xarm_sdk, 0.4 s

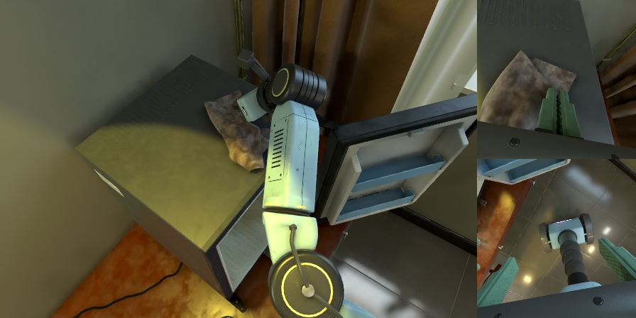R 356 29 1310, 0 0 -100, 0 -100 0, 110. L 679 441 1269, 62 35 -70, 48 -88 -1, 3. Camera 188 505 1785, 55 -4 -83, -17 -98 -6
right.set_servo_cartesian([355.7, 28.6, 1310.0, 180.0, 0.0, 0.0])
right.set_gripper_position(850)
left.set_servo_cartesian([679.4, 440.6, 1269.3, -179.1, -45.5, 28.2])
left.set_gripper_position(26)

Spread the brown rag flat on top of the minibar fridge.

right.set_servo_cartesian([356.0, 28.8, 1309.8, 180.0, 0.0, 0.0])
left.set_servo_cartesian([679.6, 440.6, 1269.1, -179.2, -45.4, 28.2])
left.set_gripper_position(39)
